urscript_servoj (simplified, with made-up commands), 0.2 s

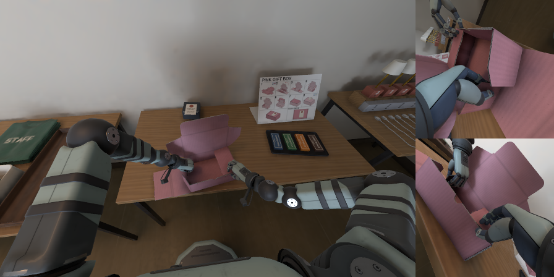R joints 77 63 48 127 -31 34 -113, 436 -158 886, 37 20 -91, 81 41 42, 16, tips 14 33 103, 17 57 105, 3 66 105, -10 76 102. L joints 106 1 9 89 -24 -3 -88, 504 53 834, 23 7 -97, -3 100 6, 0, tips 12 -31 103, 17 -41 104, 5 -40 103, -10 -45 100. Torso joints 787. Base. Camera 128 -10 1517, 65 -7 -76, -11 -99 0
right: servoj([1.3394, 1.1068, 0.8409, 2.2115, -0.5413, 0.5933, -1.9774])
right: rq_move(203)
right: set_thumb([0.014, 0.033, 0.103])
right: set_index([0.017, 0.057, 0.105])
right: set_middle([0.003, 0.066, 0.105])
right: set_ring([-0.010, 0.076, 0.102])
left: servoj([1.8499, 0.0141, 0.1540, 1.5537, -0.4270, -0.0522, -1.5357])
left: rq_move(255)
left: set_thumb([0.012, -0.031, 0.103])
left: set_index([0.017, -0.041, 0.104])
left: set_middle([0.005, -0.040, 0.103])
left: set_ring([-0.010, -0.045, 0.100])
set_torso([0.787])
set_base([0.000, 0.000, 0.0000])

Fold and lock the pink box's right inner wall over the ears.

right: servoj([1.3414, 1.0896, 0.8471, 2.1913, -0.5403, 0.5924, -1.9662])
right: rq_move(240)
right: set_thumb([0.013, 0.032, 0.102])
right: set_index([0.017, 0.047, 0.104])
right: set_middle([0.003, 0.056, 0.104])
right: set_ring([-0.010, 0.066, 0.102])
left: servoj([1.8238, 0.0140, 0.1522, 1.5347, -0.4266, -0.0618, -1.5365])
left: set_thumb([0.016, -0.061, 0.088])
left: set_index([0.016, -0.027, 0.096])
left: set_middle([0.004, -0.033, 0.100])
left: set_ring([-0.010, -0.046, 0.101])
set_base([0.000, 0.000, 0.0002])
